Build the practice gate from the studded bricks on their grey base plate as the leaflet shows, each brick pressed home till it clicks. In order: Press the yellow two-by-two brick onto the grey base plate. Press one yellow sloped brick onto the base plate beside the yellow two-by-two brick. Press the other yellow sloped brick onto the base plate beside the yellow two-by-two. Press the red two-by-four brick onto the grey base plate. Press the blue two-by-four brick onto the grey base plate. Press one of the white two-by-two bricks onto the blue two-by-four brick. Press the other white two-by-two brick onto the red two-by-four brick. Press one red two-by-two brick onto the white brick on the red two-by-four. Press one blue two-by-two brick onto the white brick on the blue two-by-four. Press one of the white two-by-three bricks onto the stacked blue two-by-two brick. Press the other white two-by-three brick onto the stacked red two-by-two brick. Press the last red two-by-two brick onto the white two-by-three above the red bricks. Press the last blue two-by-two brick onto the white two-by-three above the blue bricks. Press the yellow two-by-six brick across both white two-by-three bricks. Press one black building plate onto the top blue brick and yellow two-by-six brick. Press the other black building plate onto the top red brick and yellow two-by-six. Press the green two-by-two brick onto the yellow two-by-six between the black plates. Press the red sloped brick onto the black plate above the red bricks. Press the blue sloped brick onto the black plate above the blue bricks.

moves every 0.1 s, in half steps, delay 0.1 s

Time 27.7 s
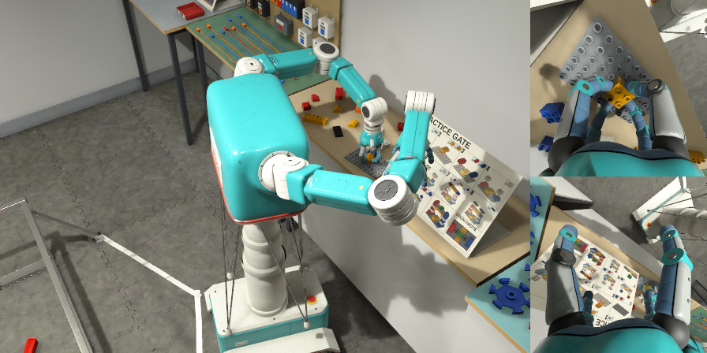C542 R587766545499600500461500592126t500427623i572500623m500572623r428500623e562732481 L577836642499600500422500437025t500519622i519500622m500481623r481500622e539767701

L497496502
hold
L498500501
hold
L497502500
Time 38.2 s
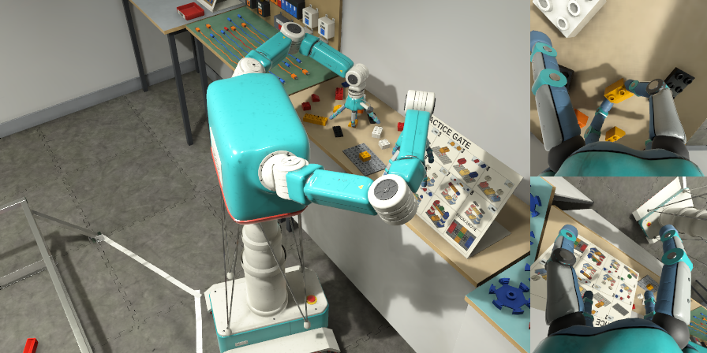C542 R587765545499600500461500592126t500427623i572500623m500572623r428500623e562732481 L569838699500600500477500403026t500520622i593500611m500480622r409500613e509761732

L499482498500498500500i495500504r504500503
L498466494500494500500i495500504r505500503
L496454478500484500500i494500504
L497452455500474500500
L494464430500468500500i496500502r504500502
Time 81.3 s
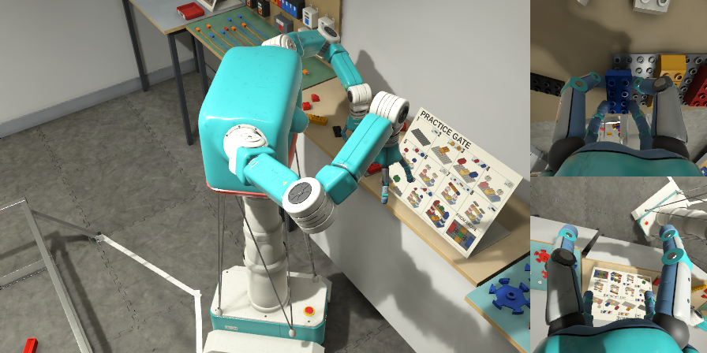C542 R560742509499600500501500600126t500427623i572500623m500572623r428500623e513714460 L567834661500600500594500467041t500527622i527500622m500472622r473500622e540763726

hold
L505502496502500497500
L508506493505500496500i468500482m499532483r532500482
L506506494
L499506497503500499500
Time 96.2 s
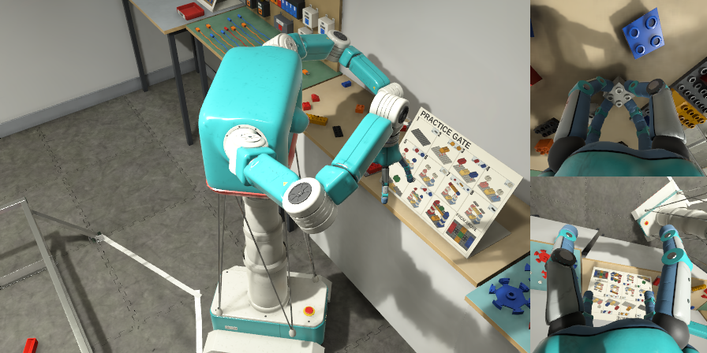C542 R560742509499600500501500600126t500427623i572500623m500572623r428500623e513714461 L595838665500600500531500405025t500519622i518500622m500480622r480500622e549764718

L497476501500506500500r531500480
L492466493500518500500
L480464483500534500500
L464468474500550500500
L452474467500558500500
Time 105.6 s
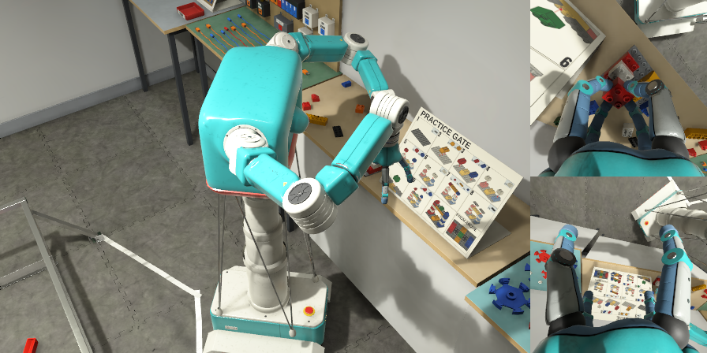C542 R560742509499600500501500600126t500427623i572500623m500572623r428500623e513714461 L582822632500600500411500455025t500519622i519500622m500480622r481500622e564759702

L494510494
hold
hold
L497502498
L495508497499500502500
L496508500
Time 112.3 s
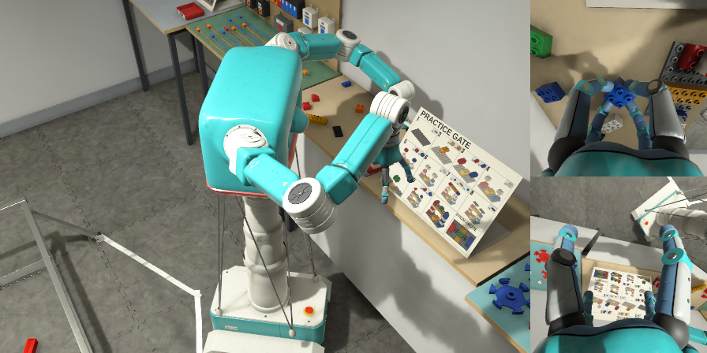C542 R560742509499600500501500600126t500427623i572500623m500572623r428500623e513714461 L601829658501600500472500404025t500520623i518500622m500481623r479500622e557759713

L415470527500560500500t500477486i471500481m500532478r531500480
L413472507499560502500t500476486i470500480m500534477r533500479
L413476491499560502500
L420484483500554500500
L432492481500546500500
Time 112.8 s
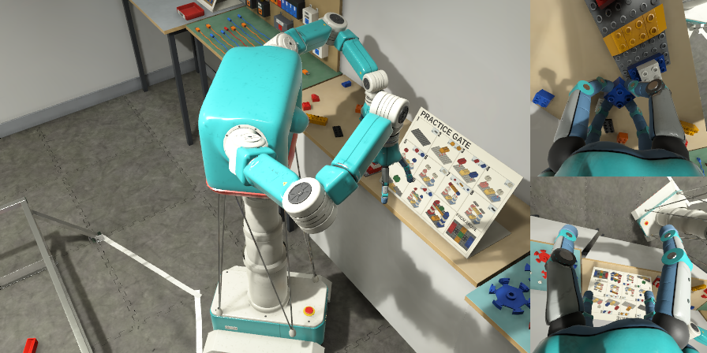C542 R560742509499600500501500600126t500427623i572500623m500572623r428500623e513714461 L578822663500600499424500435025t500520623i518500622m500481623r479500622e547750725

L457508486500534500500
L478520494502520501500
L490514497501510503500
hold
hold
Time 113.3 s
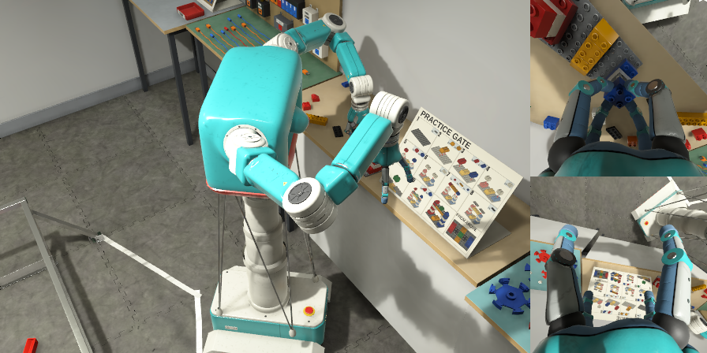C542 R560742509499600500501500600126t500427623i572500623m500572623r428500623e513714461 L568824660500600500409500458025t500520623i518500622m500481623r479500622e546751726

hold
L499504497500498500500
L499508495502498501500
L498506496
L499504502
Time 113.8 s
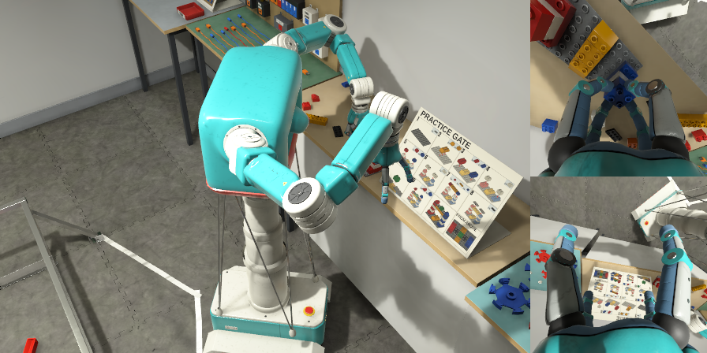C542 R560742509499600500501500600126t500427623i572500623m500572623r428500623e513714461 L567826659499600501409499458025t500520623i518500622m500481623r479500622e546752725

L500504504
L500504504
L499508502
L499512502
L497516501
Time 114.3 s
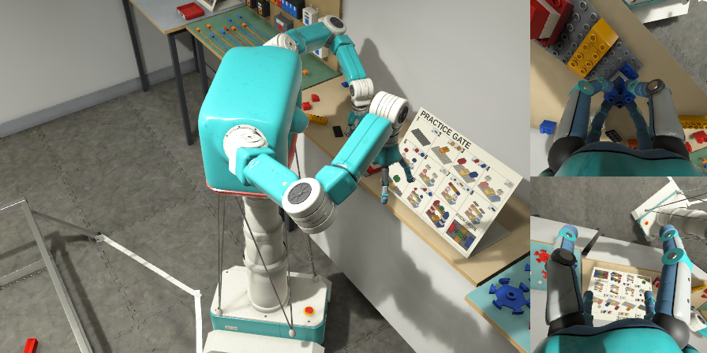C542 R560742509499600500501500600126t500427623i572500623m500572623r428500623e513714461 L568827660499600501409499458025t500520623i518500622m500481623r479500622e546753725

L500516500
L499514502t500476486i471500481m501534477
L499514502i471500480
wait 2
L499506502500500500500t500487494i484500492m500519491r518500492
L499500502t500501500i499500500m500501500r501500500
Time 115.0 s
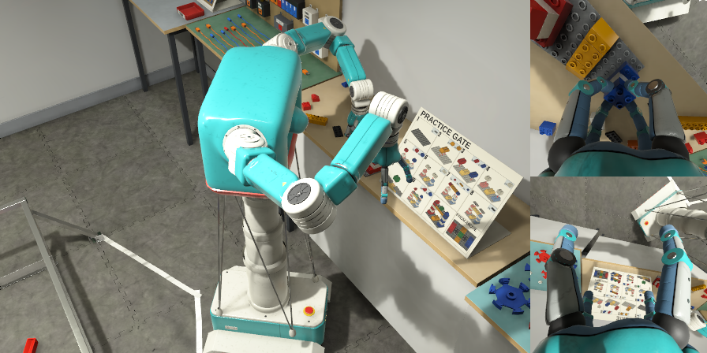C542 R560742509499600500501500600126t500427623i572500623m500572623r428500623e513714460 L568828660499600501409500458025t500519623i518500622m500481622r479500622e546754725

L500498500t500501500i501500500m500499500r499500500
Lt500502500i502500500m500498500r498500500
Lt500503500i503500500m500497500r497500500
L497496501t500505500i506500500m500494500r495500500
L497480501t500505500i506500500m500494500
L502458501t500503500i505500501r498500500
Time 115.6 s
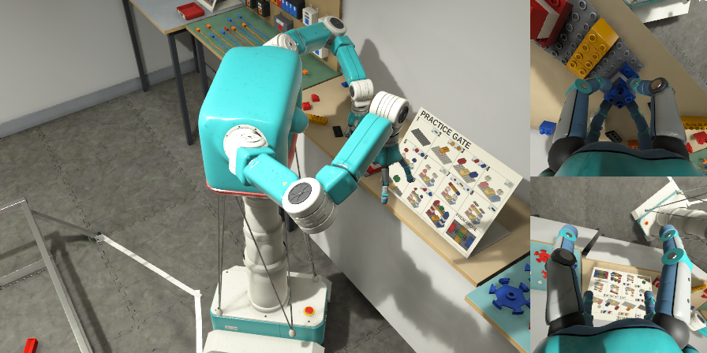C542 R560742509499600500501500600126t500427623i572500623m500572623r428500623e513714461 L568828660499600501409500458034t500524623i522500622m500477623r475500623e546754725

L509436508
L519422518e496438514
L532410525e490434517
L540404530e485438517
L543404534500500500500e485442514
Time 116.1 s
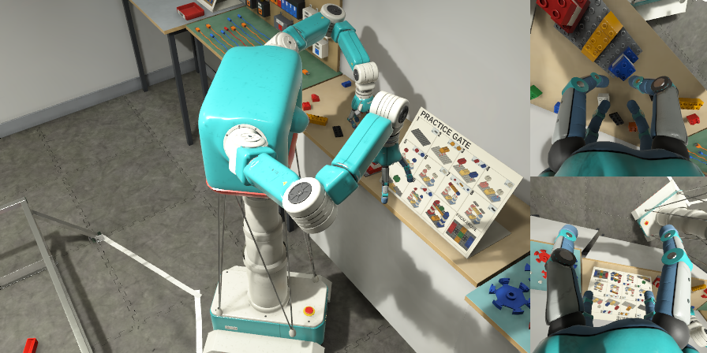C542 R560742509499600500501500600126t500427623i572500623m500572623r428500623e513714460 L572810663500600501409500458041t500527623i527500623m500472623r473500623e545741728

L544404535e486448508
L545402538e488452505
L543404537e489458503
L544404535
L544406535
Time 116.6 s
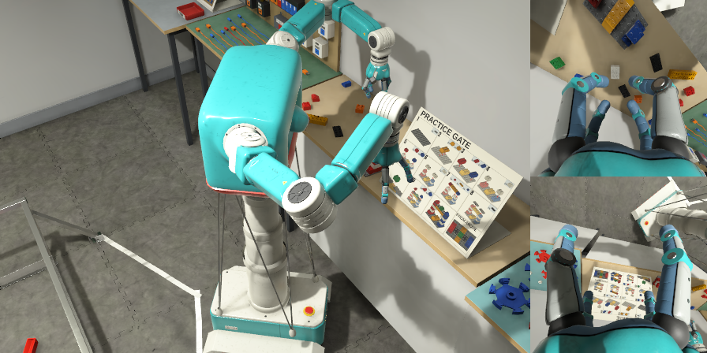C542 R560742509499600500501500600126t500427623i572500623m500572623r428500623e513714460 L584784673500600500409500458041t500527623i527500623m500472623r473500623e541727730

L543412534
L537426531
L530452524
L522476518
L511492509
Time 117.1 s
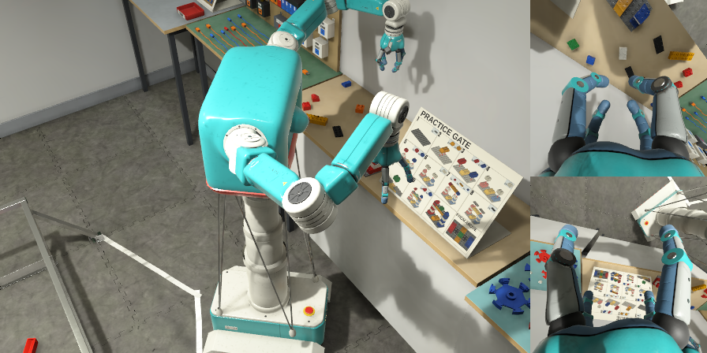C542 R560742509499600500501500600126t500427623i572500623m500572623r428500623e513714461 L595764681499600500409499458041t500527623i527500623m500472623r473500623e542722729

L502496504
hold
hold
hold
B500500494
B500500482
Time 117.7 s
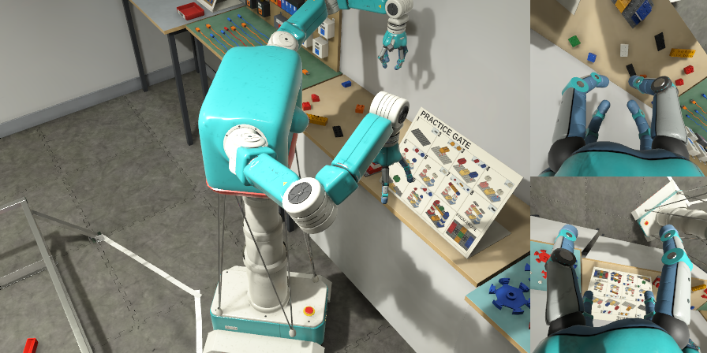C542 R560742509499600500501500600126t500427623i572500623m500572623r428500623e513714460 L597763682499600500409500458041t500527623i527500623m500472623r473500623e543722728

B500500468
L497498498 B499499456
R496498498 L499498497 B499498446
B499496438
L501498498 B499495430
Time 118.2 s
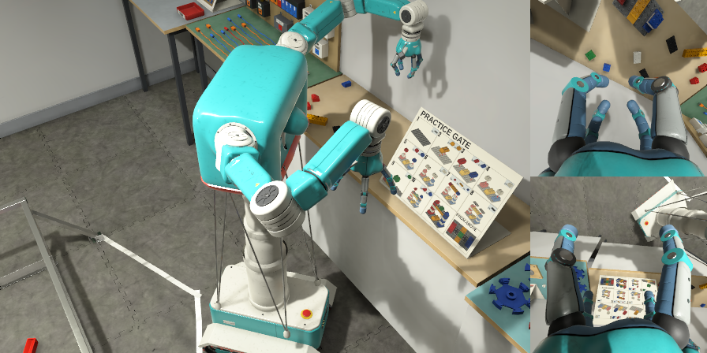C542 R546742499499600500516500599126t500427623i572500623m500572623r428500623e496714459 L608763666499600500404500471041t500527623i527500623m500472623r473500623e558722721

R498498499 B500493427
B500490425
L500498498 B499488427
B498486432
B498483436
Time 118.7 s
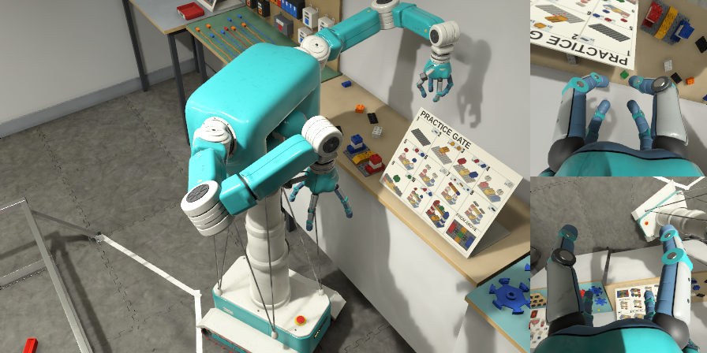C542 R518742486500600501542500591126t500427623i572500623m500572623r428500623e458714461 L623763629500600501400500498041t500527623i527500623m500472623r473500623e590722696

B498481443
B498478453
B497477464
R500496502 L498498504 B497475476
B496474484
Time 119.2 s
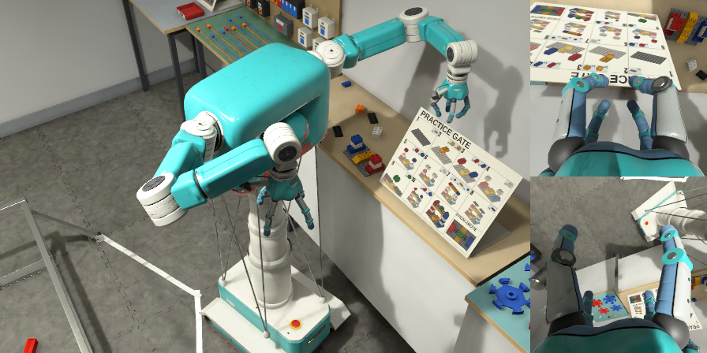C542 R499742482500600501558500581126t500427623i572500623m500572623r428500623e433714469 L628763603500600501401500517041t500527623i527500623m500472623r473500623e610722673

R498496500 L498496502
R500498502
hold
L498498502
hold
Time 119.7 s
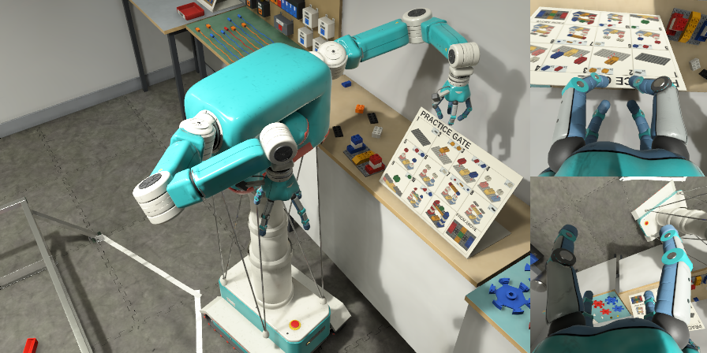C542 R497742482500600501560500580126t500427623i572500623m500572623r428500623e431714470 L629763601500600501402500518041t500527623i527500623m500472623r473500623e612722670

hold
hold
hold
L514498501500488500500t500509500i509500500m500492500r491500500 B500500500
L532498503500476500500i510500500m500491500
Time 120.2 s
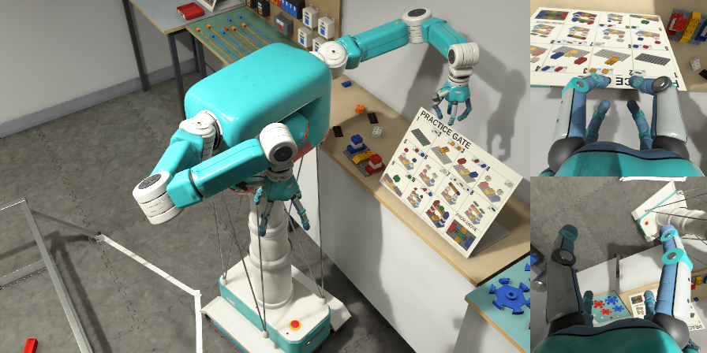C542 R497742482500600501560500580126t500427623i572500623m500572623r428500623e430714471 L629763601500600501402500518042t500528623i527500623m500472623r472500623e612722670

L556500501500462500500i508500500
L566498502500450500500
R490494505 L577496503500442498500
L589504502500436498500
R504500500 L585530502500432498500
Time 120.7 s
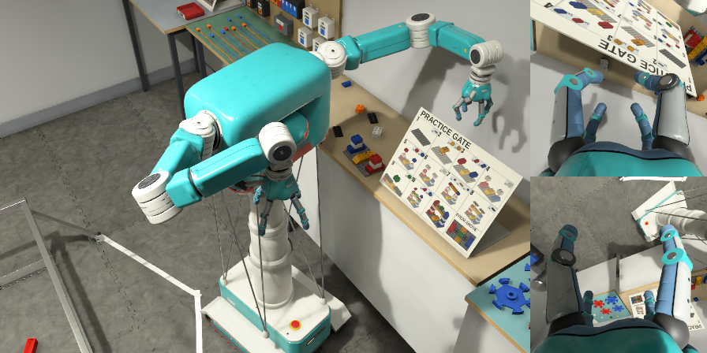C542 R497742482500600500560500580126t500427623i572500623m500572623r428500623e431714470 L647763601500600500404500474059t500536623i536500623m500464623r464500623e614724665

L567558504500432498500
L545576504500438498500
L528586503500450498500
L522598502500472498500
R500498498 L516606502500490500500
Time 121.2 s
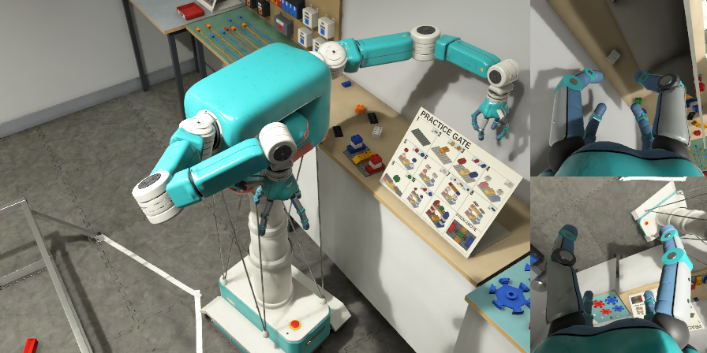C542 R497742482500600501560500580126t500427623i572500623m500572623r428500623e430714471 L661782602500600500432500427059t500536623i536500623m500464623r464500623e616731658

L512606503
L508606501
L504606502
L502606502
L502596500498500498500
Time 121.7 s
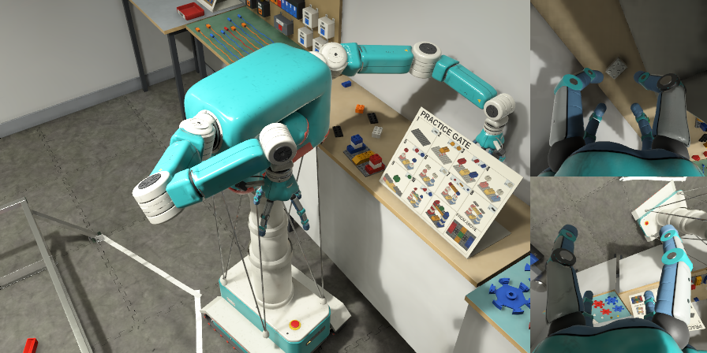C542 R497742482500600501560500580126t500427623i572500623m500572623r428500623e430714471 L664812602499600501433500426059t500536623i536500623m500464623r464500623e616744654

L500586500
L500566502
L500544502
L498520500
L498504500
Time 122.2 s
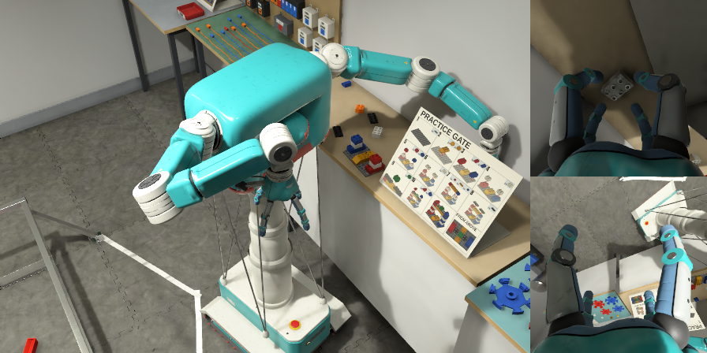C542 R497742482500600501560500580126t500427623i572500623m500572623r428500623e430714471 L665831602500600500433500426059t500536623i536500623m500464623r464500623e615755650

hold
hold
L503508508
L505520514500498500500
L503526510
L502526504
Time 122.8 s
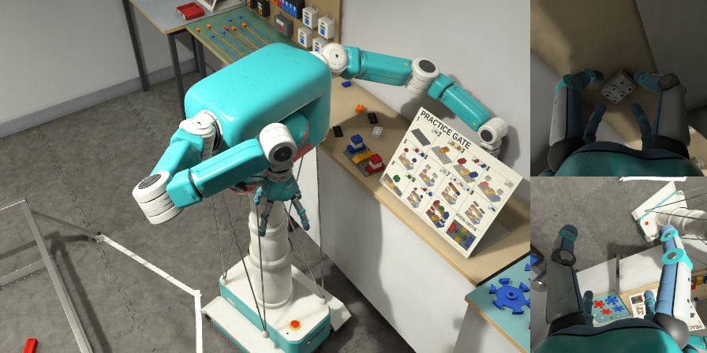C542 R497742482500600501560500580126t500427623i572500623m500572623r428500623e430714471 L665834603500600500433500426059t500536623i536500623m500464623r464500623e614757649

L500516500
hold
hold
L498496502t500496500i496500500m500504500r504500500
Lt500495500i495500500m500505500r505500500
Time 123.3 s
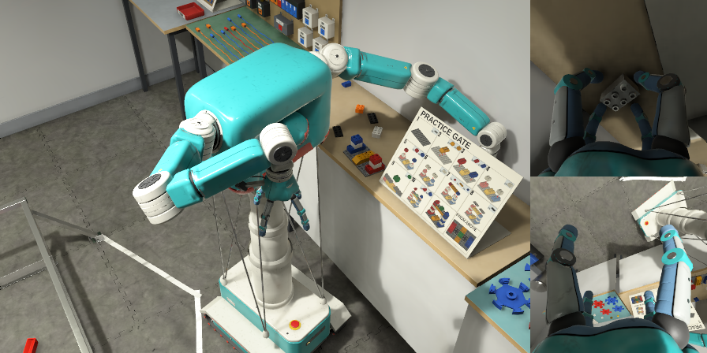C542 R497742482500600501560500580126t500427623i572500623m500572623r428500623e430714471 L665838603500600500433500425059t500536623i536500623m500464623r464500623e614759647

Lt500495500i495500500m500505500
Lt500495500i495500500m500505500r505500500
Lt500495500i495500500m500505500r505500500
Lt500495500i495500500m500505500
Lt500501500i495500500m500501500r505500500
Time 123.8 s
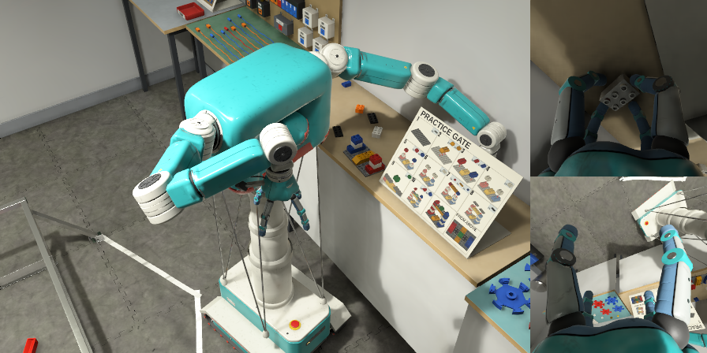C542 R497742482500600501560500580126t500427623i572500623m500572623r428500623e430714471 L665838603500600500434500425046t500529623i530500623m500470623r470500623e614759648

Lt500501500i495500500r505500500
Li495500500
Li495500500r505500500
Li495500500r505500500
Li494500500r505500500
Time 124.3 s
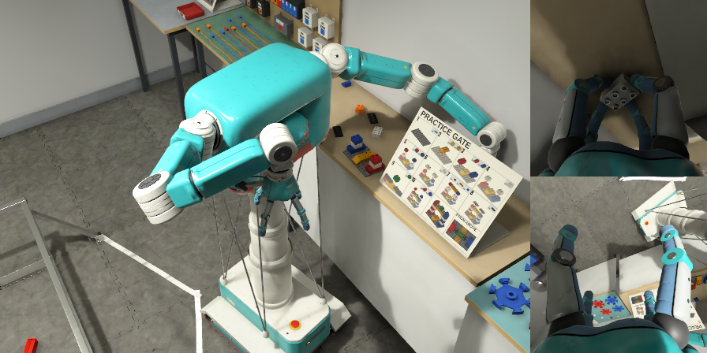C542 R497742482500600501560500580126t500427623i572500623m500572623r428500623e430714471 L665838603500600500434500425046t500530623i523500623m500470623r476500623e614759648

Li494500500r499500500
Lt500494498i493500497m500508498r507500497
Lt500485495i481500489m500521492r520500490
Lt500481492i475500484m500527488r527500485
L500494500m500525488r526500486
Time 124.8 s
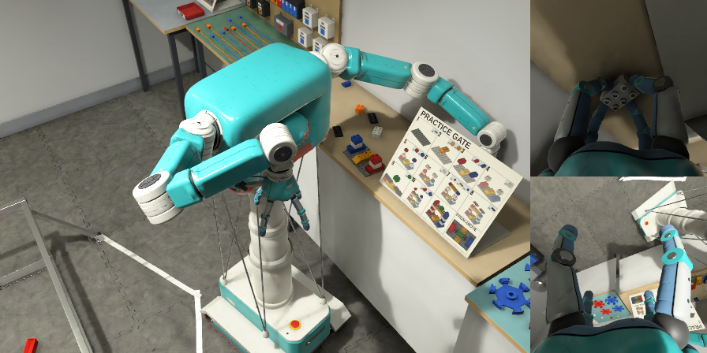C542 R497742482500600501560500580126t500427623i572500623m500572623r428500623e430714471 L665838603500600500434500425043t500528623i518500623m500472623r478500623e614759648

L500480500i477500487
L500462500
L498440500
L498422500
L498406500
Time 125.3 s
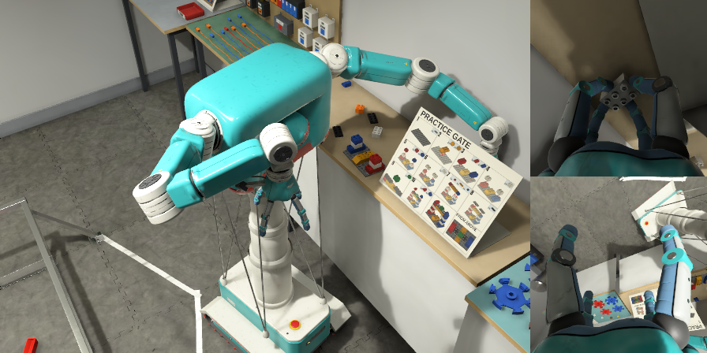C542 R497742482500600501560500580126t500427623i572500623m500572623r428500623e430714471 L666831603500600500434500425041t500528623i518500623m500472623r479500623e615755650

L496396500
L494392501
L494392499
L492392497
L489392495
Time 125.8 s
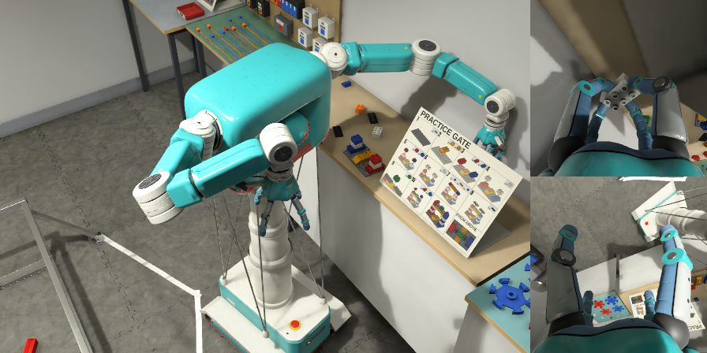C542 R497742482500600501560500580126t500427623i572500623m500572623r428500623e430714471 L665804603500600500434500425041t500527623i518500623m500472623r479500623e616742657

L487392495
L483394494
L475396490
L464402485
L446420477
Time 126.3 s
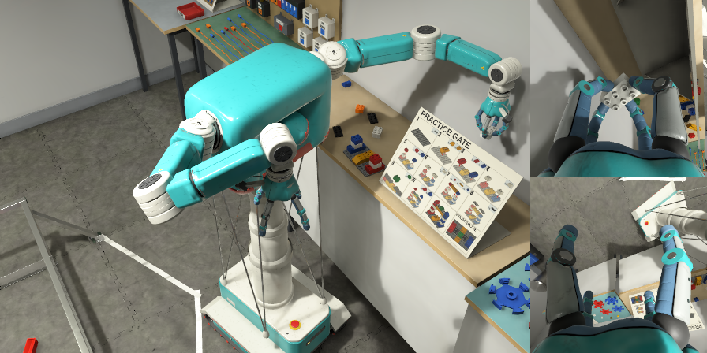C542 R497742482500600501560500580126t500427623i572500623m500572623r428500623e430714471 L660775601500600500434500425041t500527623i518500623m500472623r479500623e616730658

L429444471
L414470462
L408488461
L412496462
L422498467i478500488e501492490
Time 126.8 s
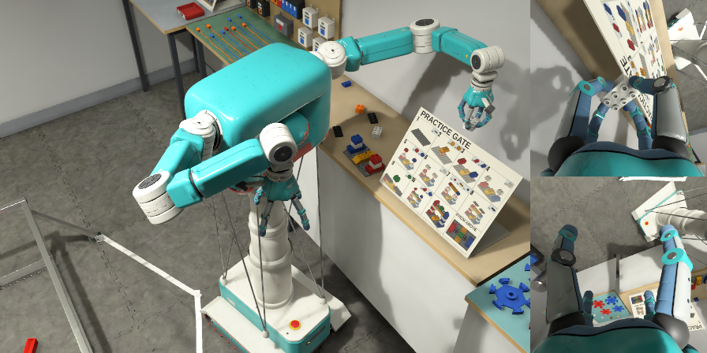C542 R497742482500600501560500580126t500427623i572500623m500572623r428500623e430714471 L641763592501600500434500425041t500527623i518500623m500472623r479500623e616725658

L439498474e501494490
L456496482
L477496492
hold
hold
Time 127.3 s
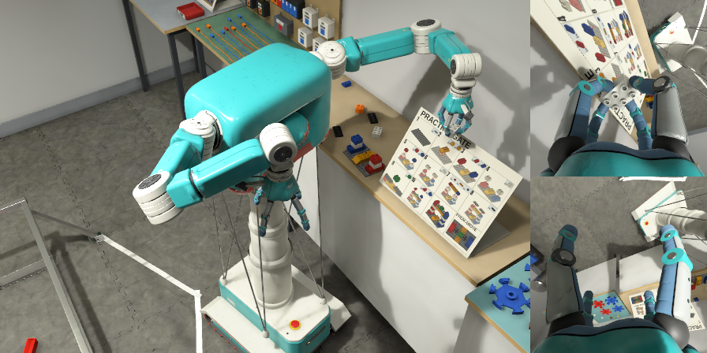C542 R497742482500600501560500580126t500427623i572500623m500572623r428500623e430714471 L627763586500600500434500425041t500527623i518500623m500472623r479500623e616724656

B500500501
B500500505
B500500514
R498496504 L498498502 B499500524
L498498504 B499501533
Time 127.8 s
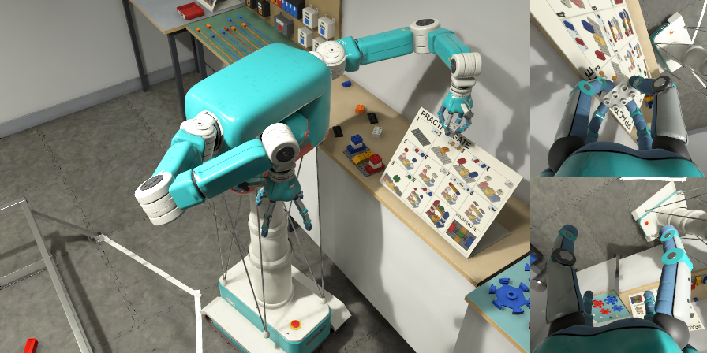C542 R499742482500600501558500581126t500427623i572500623m500572623r428500623e433714470 L627763588500600500435500424041t500527623i518500623m500472623r479500623e615724658

R500496504 L498498504 B499502540
L500498502 B499503549
B499504558
B499505565
B499508569
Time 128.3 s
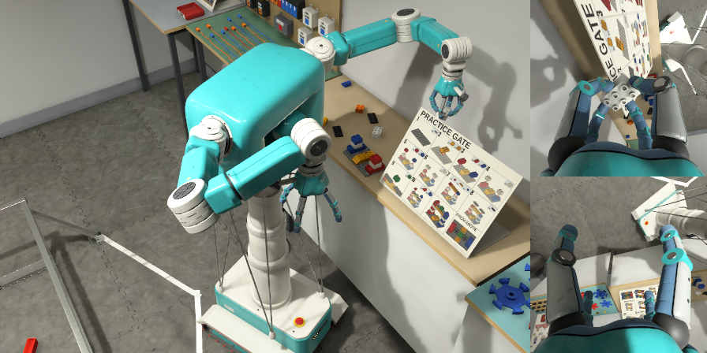C542 R517742486500600501544500590126t500427623i572500623m500572623r428500623e454714462 L625763612500600500448500414041t500527623i518500623m500472623r479500623e602724678

R502498500 L500498502 B499510574
B499512578
R500498502 B499515580
B500517581
B500520581
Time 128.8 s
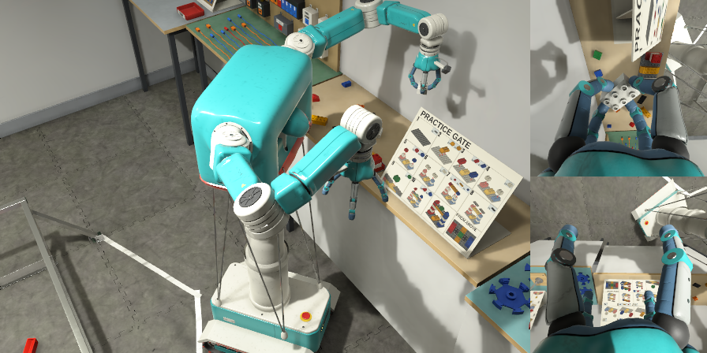C542 R545742497499600500518500598126t500427623i572500623m500572623r428500623e491714458 L615763648500600500473500404041t500527623i518500623m500472623r479500623e574724706

B500522576
L500498500 B500524571
B500527566
B500530558
B500531551
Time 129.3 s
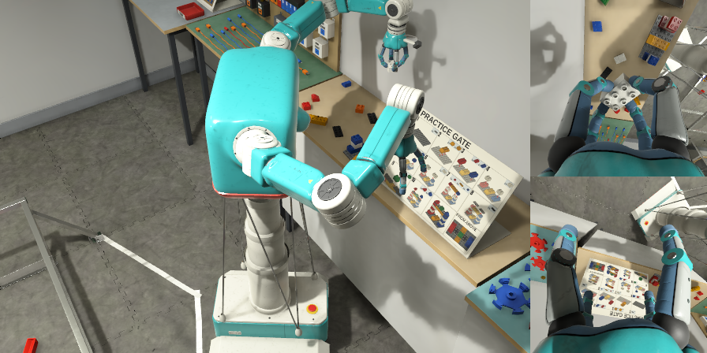C542 R572742518499600500488500599126t500427623i572500623m500572623r428500623e532714464 L595762683500600500503500400041t500527623i518500623m500472623r479500623e539724726

B499533544
B499535536
L500496497i479500488m500525488 B498537533
R497498500 B498538522
B498539515
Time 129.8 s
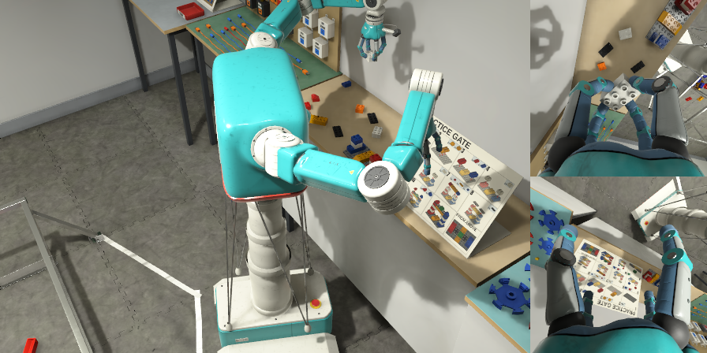C542 R585742533499600500472500596126t500427623i572500623m500572623r428500623e555714473 L581763699500600500520500402041t500527623i518500623m500472623r479500623e518724732

hold
hold
L499498498
hold
hold
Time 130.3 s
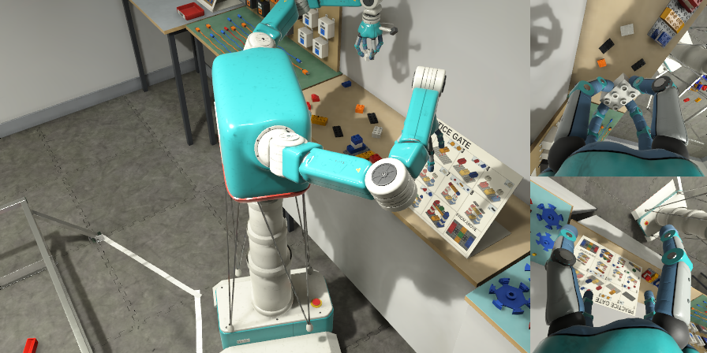C542 R587742535499600500470500595126t500427623i572500623m500572623r428500623e558714474 L578763701500600500522500402041t500528623i518500623m500473623r479500623e515724733

hold
hold
Li479500489
hold
hold
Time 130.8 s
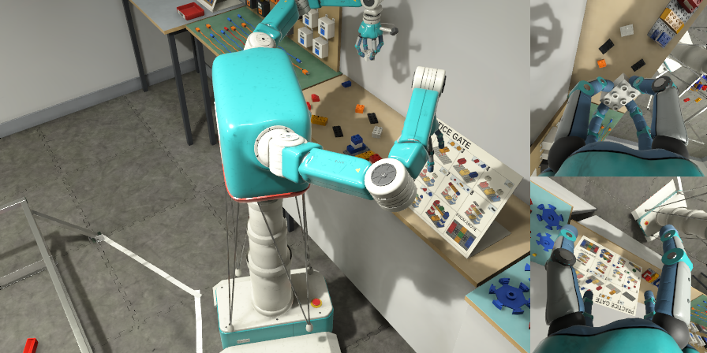C542 R587742535499600500470500595126t500427623i572500623m500572623r428500623e558714474 L579763701500600500522500402041t500528623i518500623m500473623r479500623e516724733

L495498488500498500500 B500500500
L492504475
L492528459500496500500t500481491i478500488m501527487r526500485
R500498506 L480552454500492500500t500482492i479500489m501525488r525500486
L473566449500490500500m501525488
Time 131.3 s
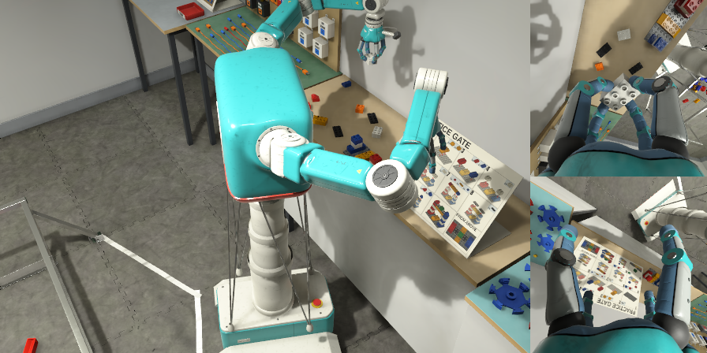C542 R589743534499600500470500595126t500427623i572500623m500572623r428500623e558714474 L580766695500600500523500403041t500527623i518500623m500473623r479500623e518725732

R497496500 L481576439500490500500m501525488
L489582433500492500500
R500498497 L489584433500492500500
R496498498 L484582437499492498500
R493496498 L481580436499492498500
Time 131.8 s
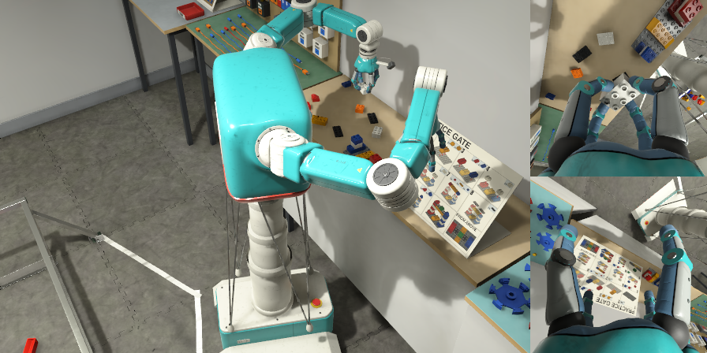C542 R588742535499600500470500595126t500427623i572500623m500572623r428500623e558714475 L574787679500600501532501405041t500527623i518500623m500472623r479500623e522736730

L483582435500490500500
R499498498 L486582438500490500500
L488576447500492500500
L489568457500494500500
L490556474500496500500
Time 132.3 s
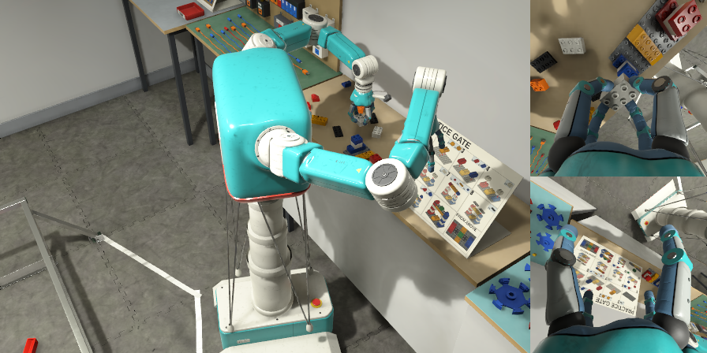C542 R588742535499600500470500595126t500427623i572500623m500572623r428500623e558714474 L570810663500600500540500408041t500527623i518500623m500472623r479500623e530750722

L495540488499496498500
L499520496
L499504498
hold
hold
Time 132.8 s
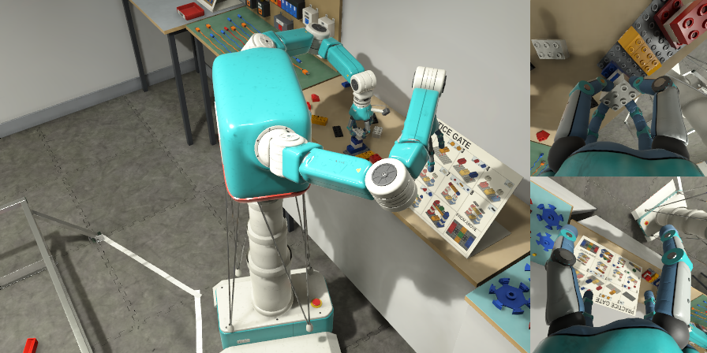C542 R587742535499600500470500595126t500427623i572500623m500572623r428500623e558714474 L569820659500600500543500410041t500527623i518500623m500472623r479500623e531757720

L499500498
L499504496
L498506494
L496504498i480500490m501525488
L493502501
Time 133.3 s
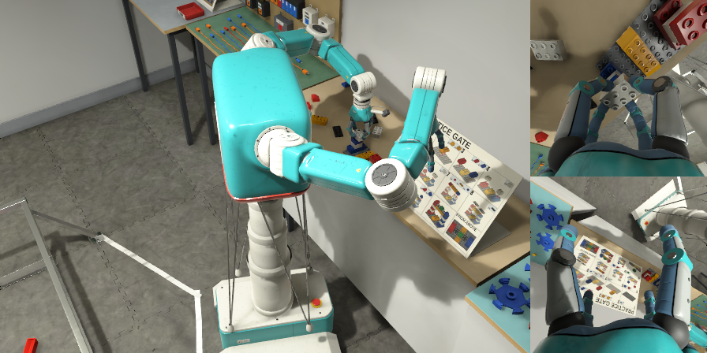C542 R587742535499600500470500595126t500427623i572500623m500572623r428500623e558714474 L569821658500600500542500409041t500527623i518500623m500472623r479500623e531757719

L494504502
L496508501
L498512501499500498500
L498516501t500480490i476500487m501528485r527500484
L498516501497500500500t500478489i473500484m501531483r530500481
